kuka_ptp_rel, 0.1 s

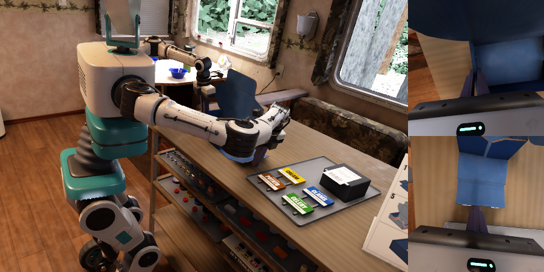R joints 83 54 -87 87 98 -76 -60, 523 -257 22, 5 28 -96, 100 2 6, 0. L joints 95 35 -96 101 84 -83 70, 500 144 56, 17 1 -99, 7 -100 0, 9. Torso joints 325. Base. Camera -179 -1020 628, 45 77 -45, 88 -46 11

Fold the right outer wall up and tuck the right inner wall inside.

R: PTP_REL {A1 -0.81, A2 0.82, A3 1.57, A4 -0.79, A5 3.23, A6 0.20, A7 -2.00}
L: GRIP(6.0)
